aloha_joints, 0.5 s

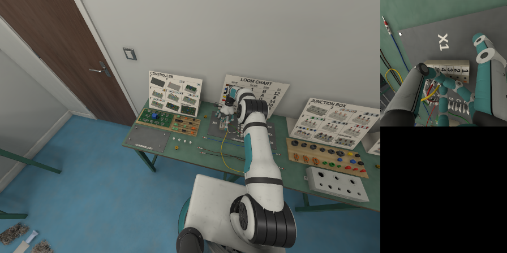R joints -9 77 49 2 73 70, 675 106 893, -33 -1 -94, 44 -88 -14, 1, tips 0 -7 133, 90 -29 144, 5 4 130, -7 10 134, -90 -29 145. Torso joints 827. Base. Camera 12 205 1760, 53 14 -83, 25 -97 0
[-0.155, 1.342, 0.851, 0.041, 1.280, 1.221, 0.01, 0.000, -0.007, 0.133, 0.090, -0.029, 0.144, 0.005, 0.004, 0.130, -0.007, 0.010, 0.134, -0.090, -0.029, 0.145, 0.827, 0.000, 0.000, 0.000]

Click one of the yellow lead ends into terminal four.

[-0.153, 1.340, 0.850, 0.042, 1.284, 1.219, 0.00, 0.000, 0.006, 0.120, 0.089, -0.029, 0.145, -0.002, -0.003, 0.122, 0.003, -0.004, 0.122, -0.089, -0.029, 0.145, 0.827, 0.000, 0.000, 0.000]
